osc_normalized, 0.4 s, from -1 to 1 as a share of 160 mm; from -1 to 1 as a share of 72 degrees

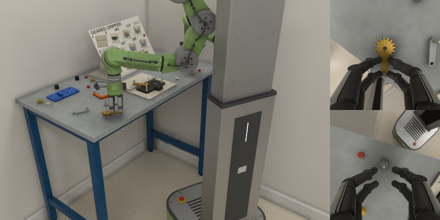R 478 -90 55, 0 0 -100, -68 73 0, 31, tips 19 -23 147, 18 23 147, -18 23 147, -18 -23 146. L 188 448 34, 0 0 -100, 92 -39 0, 10, tips 19 12 146, 18 -14 146, -18 -13 146, -18 12 146. Base. Camera -1126 855 776, 79 -39 -48, -45 -90 -1

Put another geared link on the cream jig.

[0.000, 0.000, 0.000, 0.000, 0.000, 0.000, 0.50, 0.000, 0.000, 0.000, 0.000, 0.000, 0.000, 0.000, 0.000, 0.000, 0.000, 0.000, 0.000, -0.002, 0.003, 0.061, 0.000, 0.000, 0.000, 1.00, 0.000, -0.048, -0.041, 0.000, 0.063, -0.056, 0.000, 0.062, -0.056, 0.000, -0.055, -0.056, 0.000, 0.000, 0.000]
